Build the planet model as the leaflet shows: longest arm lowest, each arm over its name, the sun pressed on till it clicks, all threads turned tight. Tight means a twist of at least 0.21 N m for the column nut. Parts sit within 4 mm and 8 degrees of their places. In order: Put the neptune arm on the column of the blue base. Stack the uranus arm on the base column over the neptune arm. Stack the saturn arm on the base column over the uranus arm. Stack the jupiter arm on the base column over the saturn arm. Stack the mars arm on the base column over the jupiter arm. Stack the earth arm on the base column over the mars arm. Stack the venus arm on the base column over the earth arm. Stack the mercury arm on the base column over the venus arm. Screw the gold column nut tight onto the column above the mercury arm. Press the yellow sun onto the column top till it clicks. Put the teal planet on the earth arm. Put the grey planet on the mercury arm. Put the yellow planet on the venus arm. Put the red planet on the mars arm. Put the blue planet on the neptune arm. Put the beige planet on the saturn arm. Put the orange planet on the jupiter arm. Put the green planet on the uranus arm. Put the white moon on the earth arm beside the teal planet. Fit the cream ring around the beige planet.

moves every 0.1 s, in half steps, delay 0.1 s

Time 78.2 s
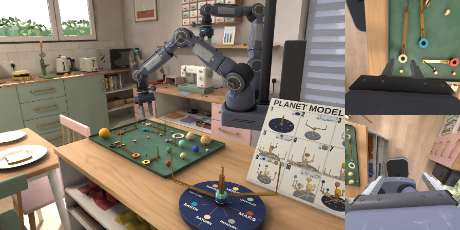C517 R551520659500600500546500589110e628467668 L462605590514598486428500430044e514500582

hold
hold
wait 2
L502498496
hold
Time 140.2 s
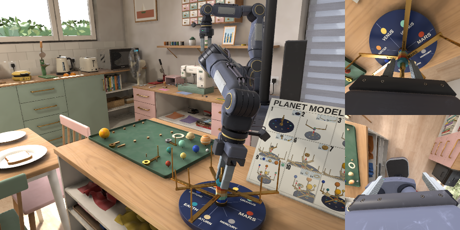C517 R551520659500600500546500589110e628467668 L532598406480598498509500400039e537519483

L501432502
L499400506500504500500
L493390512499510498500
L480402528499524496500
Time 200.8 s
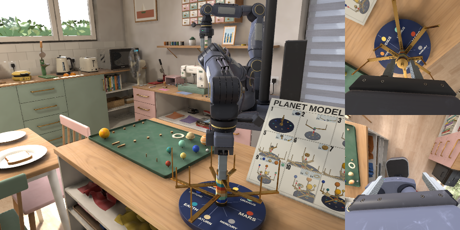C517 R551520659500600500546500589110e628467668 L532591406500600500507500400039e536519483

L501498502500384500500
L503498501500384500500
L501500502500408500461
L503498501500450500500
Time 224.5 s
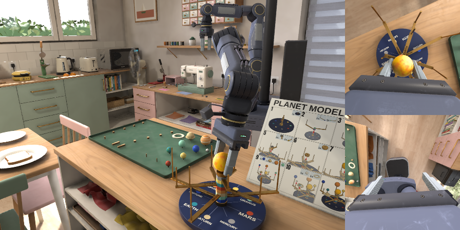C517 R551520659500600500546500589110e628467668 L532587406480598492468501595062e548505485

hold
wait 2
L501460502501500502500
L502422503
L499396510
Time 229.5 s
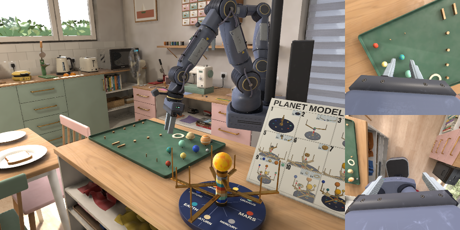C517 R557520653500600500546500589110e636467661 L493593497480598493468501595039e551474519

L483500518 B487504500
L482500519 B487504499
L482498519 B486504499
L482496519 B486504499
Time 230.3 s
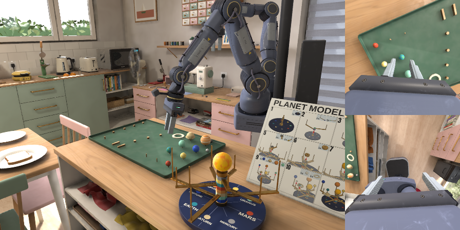C517 R566520644500600500546500589110e645467653 L493593497479598493468500595039e554475514

L480498523 B483505500
L478498524 B483505499
L476498526 B483506499
L478498524 B483506499
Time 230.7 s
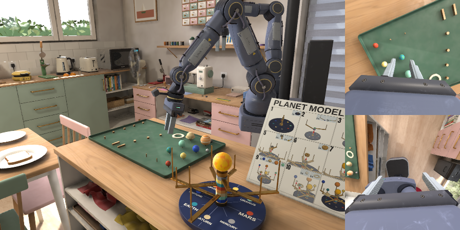C517 R572520640500600500546500589110e650467647 L493593497479598493468500595039e556476512

L476498526 B482506500
L478498524 B483505499
L478498524 B483505499
L476498526 B483505499
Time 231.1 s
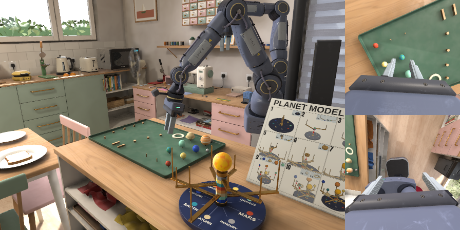C517 R577520634500600500547500588110e655467642 L493593497479598493468500595039e558478509

L476498526 B482505499
L478498524 B482506499
L478498524 B482506499
L478498522500498500500 B483506500
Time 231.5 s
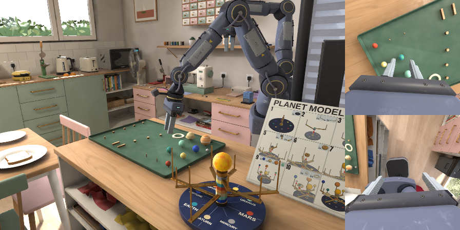C517 R583520629500600500547500588110e661467637 L493593497479598493469500595039e560479507

L476498526 B483505499
L478498524 B483505499
L478498522 B483505499
L480498523 B484505500
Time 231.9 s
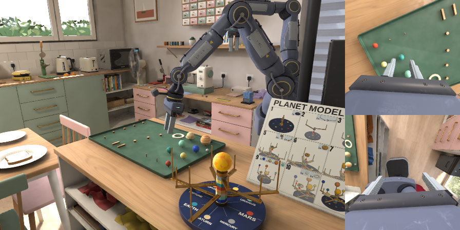C517 R588520624500600500547500588110e666467631 L493593497479598493468500595039e562481505

L480498523 B484505499
L478498522 B485505499
L480498521 B485505499
L482498519 B486504500
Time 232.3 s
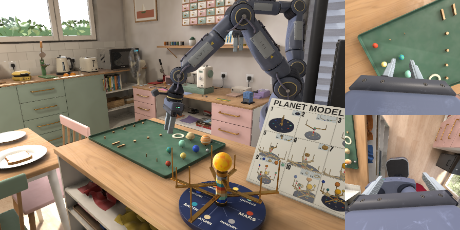C517 R593520619500600500547500588110e671467627 L492593497479598493468500595039e563483503

L483498521 B486504499
L483498518 B487504499
L485498517 B487504499
L486498514 B488504500
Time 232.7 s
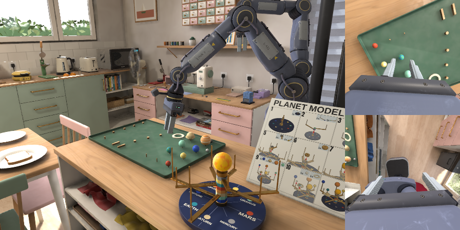C517 R597520616500600500547500588110e675467623 L492593497479598493468500595039e565485502

L487498516 B489504500
L487498516 B489503500
L487498513 B490503499
L490498514 B491503499
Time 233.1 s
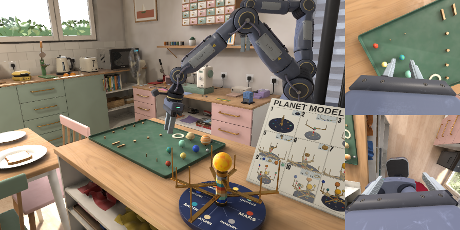C517 R600520612500600500547500588110e679467619 L493593497479598493468500595039e567487500

L489498512 B492503499
L491500511 B492502500
L492498510 B493502500
L496496508 B494502500
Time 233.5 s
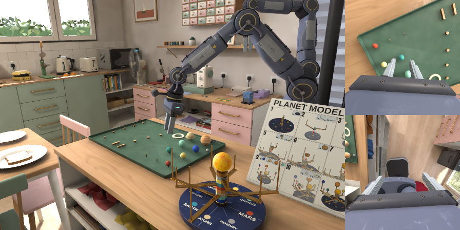C517 R603520610500600500548500588110e681467617 L492593497479598493469500595039e567488500

L496498505 B495502500
L496498505 B496501500
L498498504 B497501500
hold
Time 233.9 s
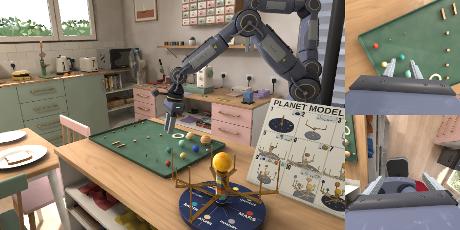C517 R604520608500600500548500588110e682467616 L493593497479598493469500595039e568488499

L501498502
B499500500
L501498502
hold
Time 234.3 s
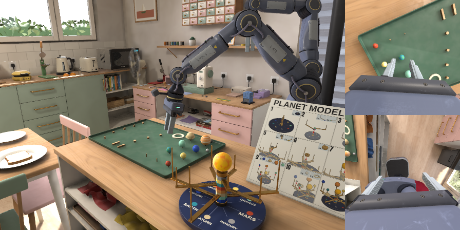C517 R604520608500600500548500588110e683467615 L493593497479598493469500595039e568489499

hold
hold
L502510499500484500500
L503524498500466500500
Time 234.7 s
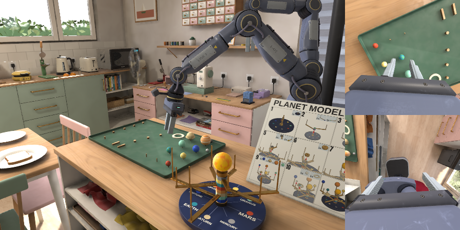C517 R605520608500600500548500588110e683467615 L493593497479598493468500595039e568489500

L504538499500448500500
L504544499500438500500
L504540499500442500500
L503528501501458502500
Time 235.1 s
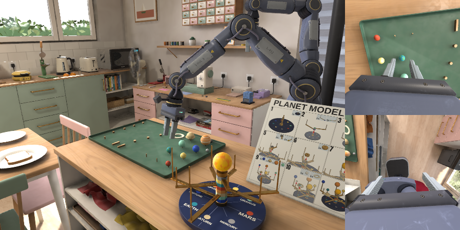C517 R605520608500600500548500588110e683467615 L493601497484598486435500576039e563495508

L502514499501478502500
L502504499
L502498499500498500500
hold
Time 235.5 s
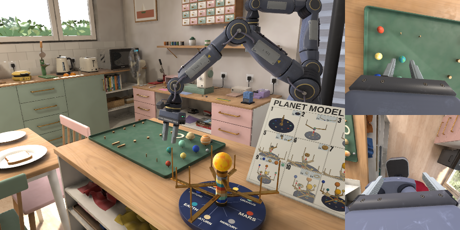C517 R605520608500600500548500588110e683467615 L493604496485598484425500566039e562497510

hold
L502522499
L502544499500502500500
L502556499
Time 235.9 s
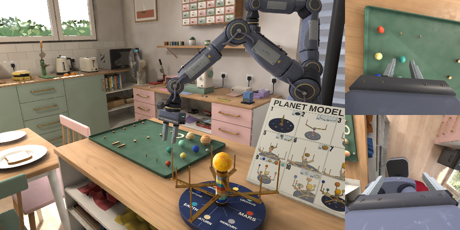C517 R605520608500600500548500588110e683467615 L493607496486598484425500566039e561499510

L500546500
L502528499
hold
hold
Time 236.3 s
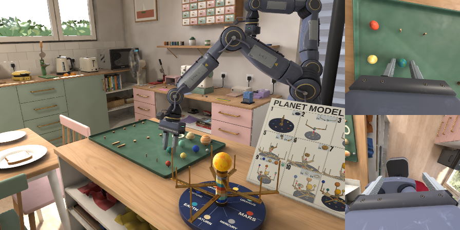C517 R605520608500600500548500588110e683467615 L493615496486598484425500566039e558503511

L503498501500500500479
hold
hold
hold
hold
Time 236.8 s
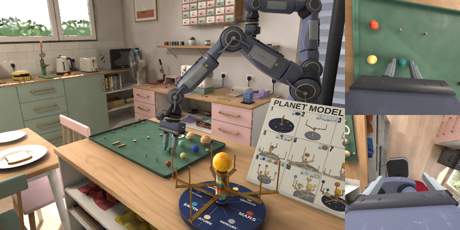C517 R605520608500600500548500588110e683467615 L493615496486598484425500566024e558503511

hold
hold
hold
L503470498
L504440495
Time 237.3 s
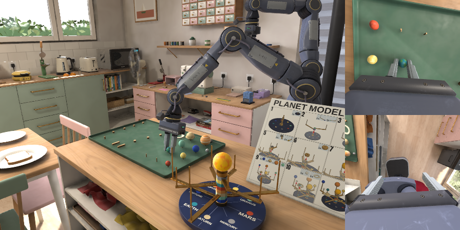C517 R605520608500600500548500588110e683467615 L493614496486598484425500566024e559502511

L512416482500498500500
L521414467
L532426440500494500500
L543442421500492500500
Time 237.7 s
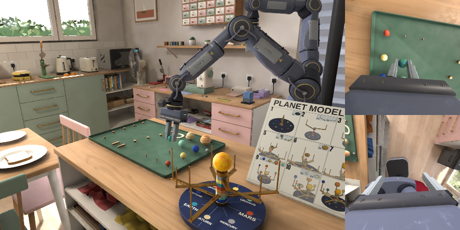C517 R605520608500600500548500588110e683467615 L496597490486598484424500565024e566491506

L553460402500492500500
L554468394500492500500
L553474388497490499500
L545474388497490499500
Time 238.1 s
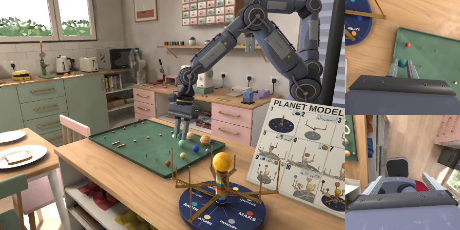C517 R605520608500600500548500588110e683467615 L507590468487598483420500560024e574483495

L537474386500490500500
L530472383500490500500
L519472381500490500500
L508472379500490500500
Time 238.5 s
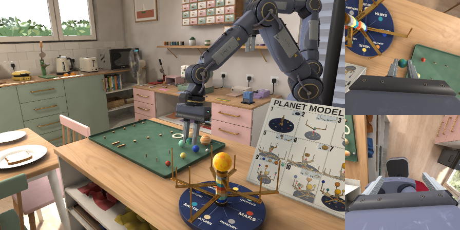C517 R605520608500600500548500588110e683467615 L513585445488598482416500554024e577482484

L497474380500490500500
L491472379498490501500
L488474381498492501500
L486474382498492501500
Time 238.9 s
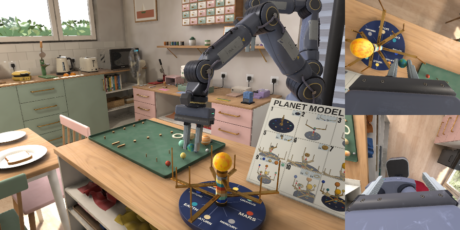C517 R605520608500600500548500588110e683467615 L511580420489598481413500548024e574488475

L488478400500492500500
L492482426500494500500
L498488461
hold
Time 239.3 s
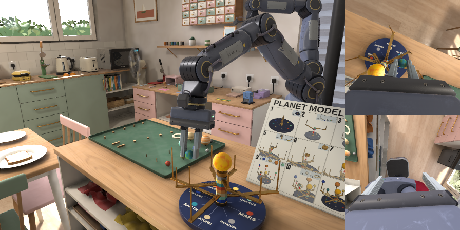C517 R605520608500600500548500588110e683467615 L509577404491598481411500545024e570497466

hold
hold
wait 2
L503500501
L503504501
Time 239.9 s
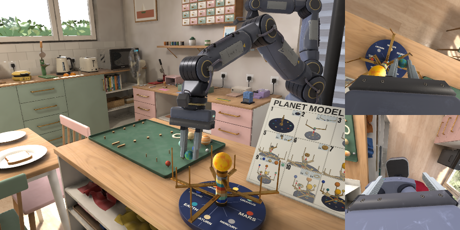C517 R605520608500600500548500588110e683467615 L509577404490598480411500545024e570497467

L503510501
L501510502
L501510502
L503510501
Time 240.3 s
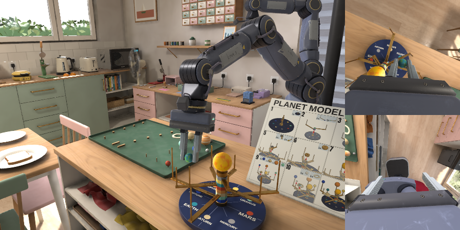C517 R605520608500600500548500588110e683467615 L509579404491598480411500545024e569498466

L504510502
L503510501
L501510502
L503510501
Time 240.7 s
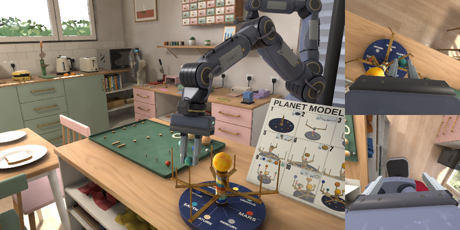C517 R605520608500600500548500588110e683467615 L509582404491598480411500545024e569498466

L503508501
L503508501
L503510501
L503510501
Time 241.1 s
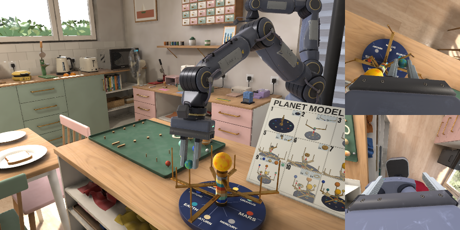C517 R605520608500600500548500588110e683467615 L509584404491598480411500545024e568499466

L503508501
hold
hold
L503500501500500500510
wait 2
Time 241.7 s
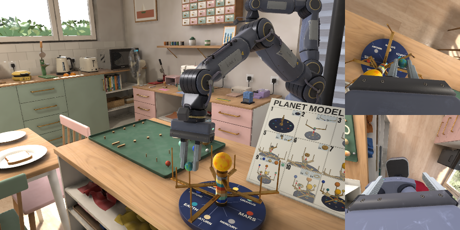C517 R605520608500600500548500588110e682467615 L509585404490598480411500545024e568500466

hold
hold
hold
hold
hold
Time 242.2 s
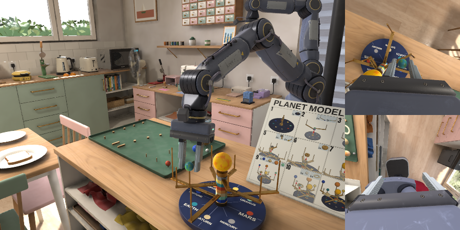C517 R605520608500600500548500588110e683467615 L509585404490598480411500545034e568500466

hold
L502468503
L504438507
L509420525
L515424548502502499500
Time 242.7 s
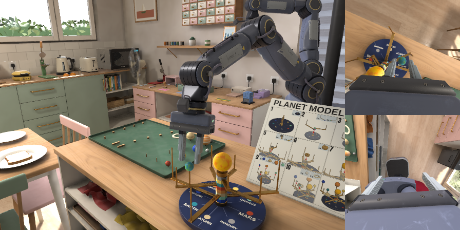C517 R605520608500600500548500588110e683467615 L510576406490598480411500545034e571495468

L523444574503504498500
L528468596505506497500
L533488615506508498500
L537498627508508497500
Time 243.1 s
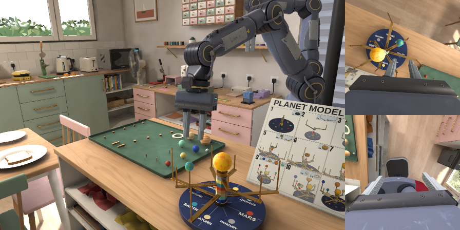C517 R605520608500600500548500588110e682467615 L514568424491598483413500548034e580483476

L539504630507508496500
L537508631507508496500
L537514627507508496500
L536522623507508496500
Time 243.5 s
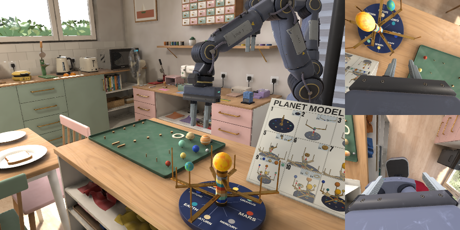C517 R605520608500600500548500588110e682467615 L522570451493599488415500553034e590474482

L534530619505508497500
L535536621505508497500
L534542619507506496500
L533548615507506496500
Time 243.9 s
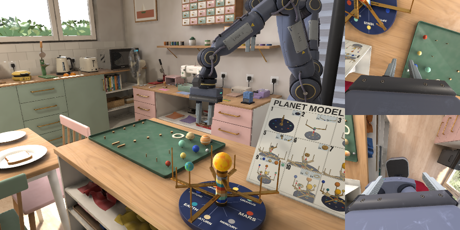C517 R605520608500600500548500588110e682467615 L528578475495600492418500558034e593472486

L532556613507508496500
L534562612505508497500
L532566613505508497500
L534566612505506497500
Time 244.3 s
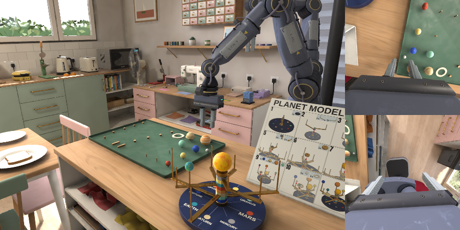C517 R605520608500600500548500588110e682467615 L534590498497600495422500562034e588473494

L533566610505506497500
L532564606505506497500
L526552589505506497500
L520538566505504497500
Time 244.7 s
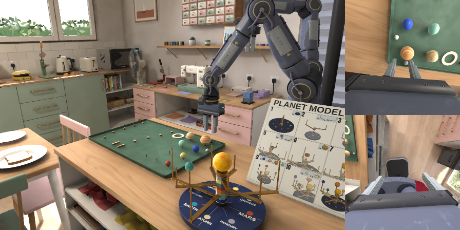C517 R605520608500600500548500588110e683467615 L540603519500600498424501565034e580478507

L512518535
L505506511
hold
hold
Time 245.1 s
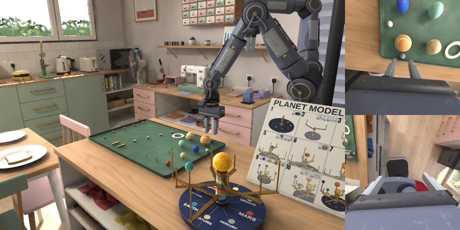C517 R605520608500600500548500588110e683467615 L541606524500600500425500566034e579480510

hold
hold
L501520497
L498544494
L498556494
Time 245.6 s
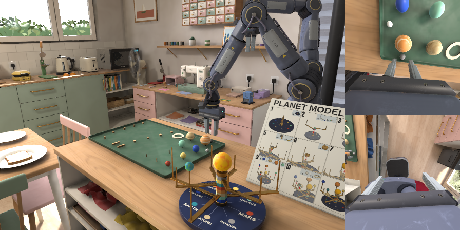C517 R605520608500600500548500588110e683467615 L541610524500600500425500566034e576483511

L499546498501502502500
L503528501
hold
L502500499
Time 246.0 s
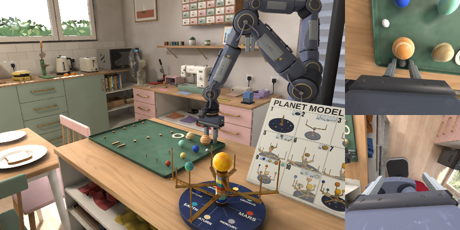C517 R605520608500600500548500588110e683467615 L541617523500600500425500566034e571487512

L500498500500500500478
hold
hold
L502498499
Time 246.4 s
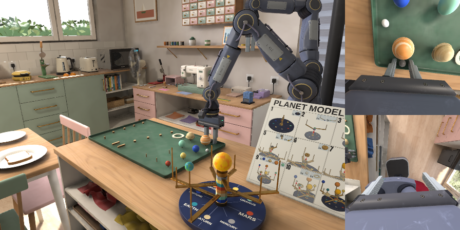C517 R605520608500600500548500588110e683467615 L541617523500600500425500566033e571487512

hold
hold
hold
hold
L502466499
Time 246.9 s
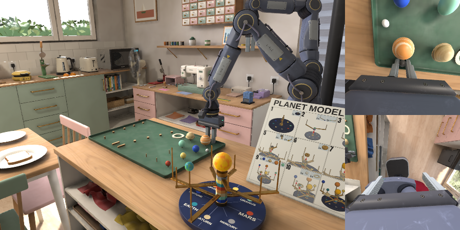C517 R605520608500600500548500588110e683467615 L541617523500600500425500566018e571487512

L502430499
L502400492
L502390477
L499402452
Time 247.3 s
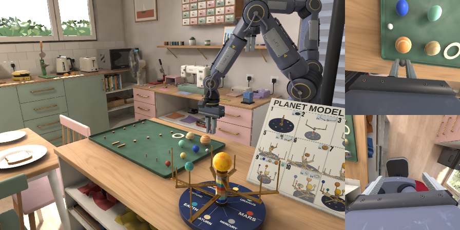C517 R605520608500600500548500588110e683467615 L541600522500600500425499566018e583476505

L498424425
L496450397
L494466376
L494476369
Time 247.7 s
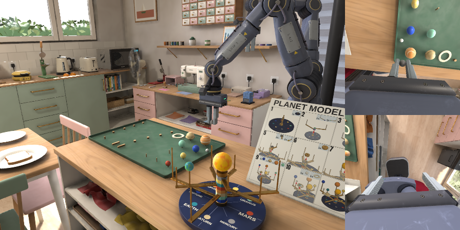C517 R605520608500600500548500588110e683467615 L540588502500600501425500566018e592471492

L494476365
L494476365
L493476367
L492478366
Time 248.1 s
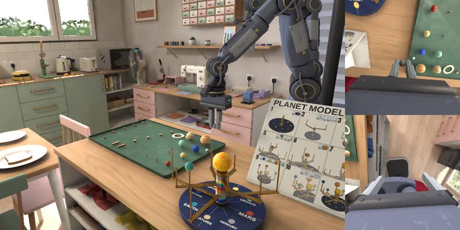C517 R605520608500600500548500588110e682467615 L538583475500600501425499566018e595471483

L494476365
L495476366
L493476363
L493476363
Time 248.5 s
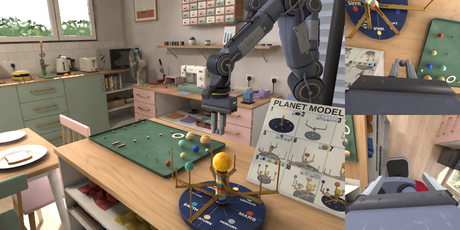C517 R605520608500600500548500588110e682467615 L537578447500600501425500566018e592474478

L494476365498500501500
L495476364
L497476365
L495476366
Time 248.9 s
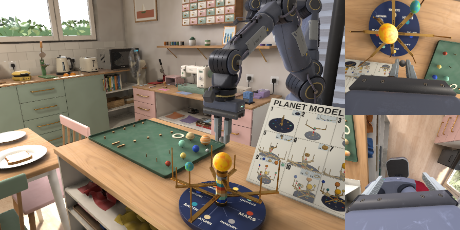C517 R605520608500600500548500588110e682467615 L535574419500600501425500566018e584482470

L494478369
L495490385
L496506411
L498528446
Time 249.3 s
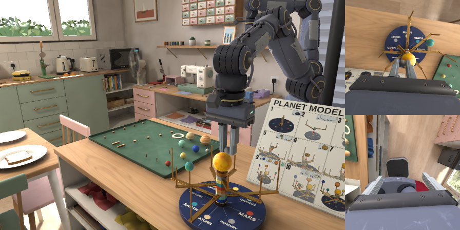C517 R605520607500600500548500588110e682467615 L534572396500600501425500566018e577495458

L499538474
L502530492
hold
hold
